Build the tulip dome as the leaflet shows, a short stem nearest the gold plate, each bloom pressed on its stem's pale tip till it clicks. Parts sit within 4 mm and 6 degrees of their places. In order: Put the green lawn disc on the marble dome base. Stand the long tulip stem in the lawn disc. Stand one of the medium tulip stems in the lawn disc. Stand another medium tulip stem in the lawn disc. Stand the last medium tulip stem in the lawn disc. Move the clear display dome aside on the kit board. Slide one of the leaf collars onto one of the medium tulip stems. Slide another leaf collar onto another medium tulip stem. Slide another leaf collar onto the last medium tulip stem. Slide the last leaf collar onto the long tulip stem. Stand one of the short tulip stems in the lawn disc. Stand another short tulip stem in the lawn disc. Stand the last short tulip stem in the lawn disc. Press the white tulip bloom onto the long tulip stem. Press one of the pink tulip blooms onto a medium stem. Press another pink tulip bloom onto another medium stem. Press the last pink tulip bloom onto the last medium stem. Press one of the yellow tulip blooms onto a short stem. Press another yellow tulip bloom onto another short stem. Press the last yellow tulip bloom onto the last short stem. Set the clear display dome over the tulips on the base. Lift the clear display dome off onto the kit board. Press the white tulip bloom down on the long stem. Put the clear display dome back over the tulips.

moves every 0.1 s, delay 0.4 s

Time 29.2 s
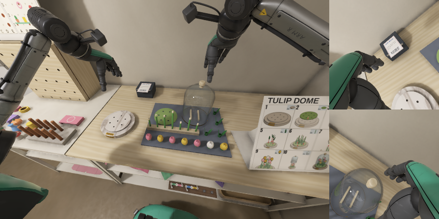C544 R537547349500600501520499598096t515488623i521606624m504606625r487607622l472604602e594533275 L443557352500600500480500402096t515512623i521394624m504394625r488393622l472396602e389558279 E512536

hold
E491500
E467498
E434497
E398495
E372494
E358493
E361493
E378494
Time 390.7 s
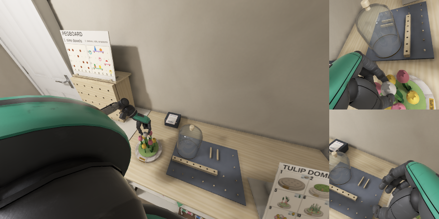C539 R599560281460591512529500596030t515524625i521569626m504570625r488570622l472572609e612554175 L469634359503597474401500486011t515473624i516437626m506456566r490460559l479460553e404575298 E542538

hold
hold
L500499500t501494499i501506499
L500498500t500501500i500501500m500501500r501500500l500501500
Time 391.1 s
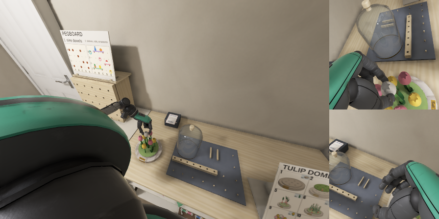C539 R599560281460591512529500596030t515524625i521569626m504570625r488570622l472572609e612554175 L470634359503597474401499486011t515472624i516437626m506456564r491459557l479459551e405575300 E542538

Li500499500
Lt500502500i500499500
Lt500502500i500498500
Lt500503500i500497500
Lt500504500i500494500m500500504r499500503l501500501
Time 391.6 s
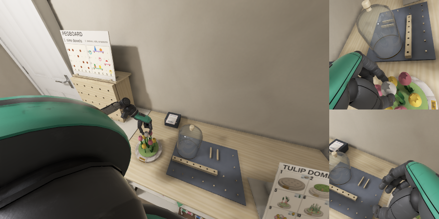C539 R599560281460591512529500596030t515524625i521569626m504570625r488570622l472572609e612554175 L470634359503597474401499486013t515474625i516436626m506456563r490458556l478459551e405575300 E542538

Lt500503500m500500506r499501504l501501505
Lt500501500m500500506l501501504
Li499499499m500500506r500501506l500501503
Lm500500505l501502503
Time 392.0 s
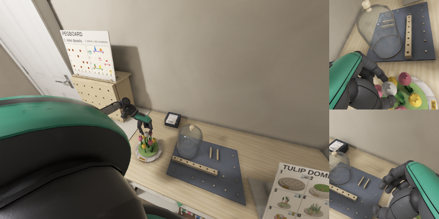C539 R599560281460591512529500596030t515524625i521569626m504570625r488570622l472572609e612554175 L470634360503597474401499486017t515477625i516432626m506456564r491458557l478459551e405575300 E542538

Lm500500502r500500504
Lm500500502r500500502l501501502
Lm500500502r500500502l500500501
Lr500500501
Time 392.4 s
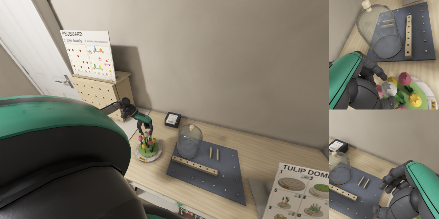C539 R599560281460591512529500596030t515524625i521569626m504570625r488570622l472572609e612554175 L470634360503597474401499486020t515478625i515429625m506456572r490460563l479461556e405575300 E542538

L499499501l500499501
L496496507
L494492513t500503500i500497500l500499501
L499488514
L507486511499500500500t500503500l500500501
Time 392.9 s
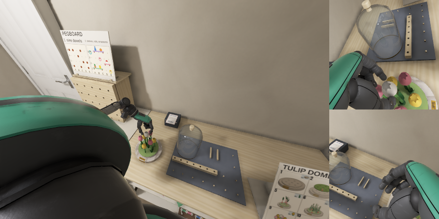C539 R599560281460591512529500596030t515524625i521569626m504570625r488570622l472572609e612554175 L470634360503597474401499486020t515478625i515429625m507457574r490460566l479462558e405575300 E542538

L523481506498500499500
L537475503497500499500
L546471501497500499500
L548470501497500499500
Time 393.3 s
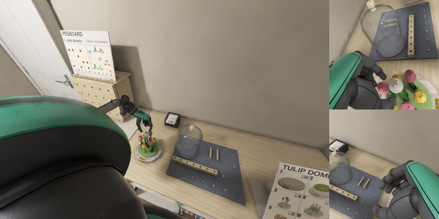C539 R599560281460591512529500596030t515524625i521569626m504570625r488570622l472572609e612554175 L469630364503597474401500486024t515480625i515426625m506456574r490460566l479461559e406573303 E542538

L549472501496500499500
L550474501496500499500
L552478502496500499500
L554483501496500499500
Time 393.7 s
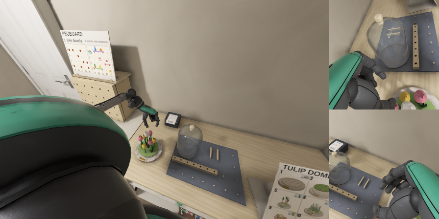C539 R599560281460591512529500596030t515524625i521569626m504570625r488570622l472572609e612554175 L484621365504595470401500486025t515481625i515426625m506456574r490460566l479461560e411571312 E542538

L556489502496500499500
L557495502497499499500
L556498501497499498500
L553499501497499498500
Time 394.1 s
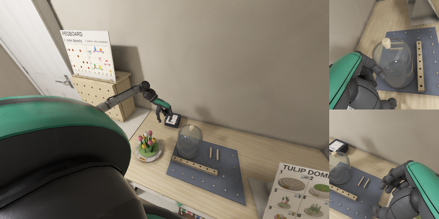C539 R599560281460591512529500596030t515524625i521569626m504570625r488570622l472572609e612554175 L504611366504594465401499486025t515481625i515426625m506456574r490460566l479461560e424573321 E542538

L543500501498500499500
L530500501498500500500
L515500500
hold
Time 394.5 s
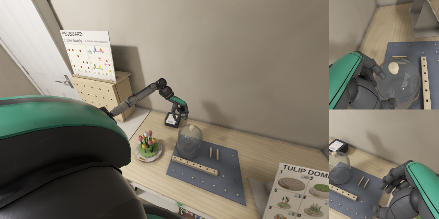C539 R599560281460591512529500596030t515524625i521569626m504570625r488570622l472572609e611554175 L526609366505592460401500486025t515481625i515426625m506456574r490460566l479461560e443577327 E542538

hold
hold
hold
hold
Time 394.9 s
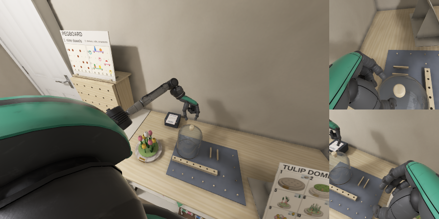C539 R599560281460591512529500596030t515524625i521569626m504570625r488570622l472572609e611554175 L537609366505590458401499486025t515481625i515426625m506456574r490460566l479461560e451578328 E542538

L501508497
L502516493
L503523489500500499500
L503523488
